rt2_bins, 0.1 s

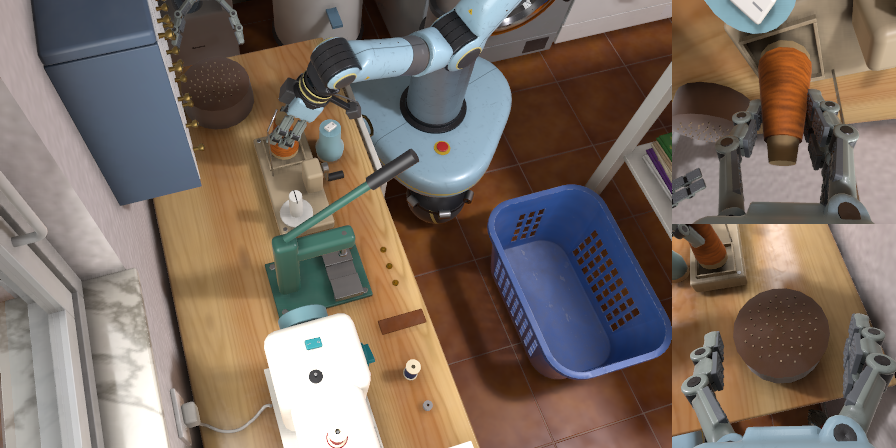R 610 -107 129, 42 69 -59, 87 -50 4, 104. L 598 128 96, 35 -29 -89, 64 77 0, 39. Camera 972 783 1161, -29 -36 -89, -81 59 2

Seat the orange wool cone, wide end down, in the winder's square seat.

0 128 128 128 128 128 128 0 128 128 126 128 128 128 179
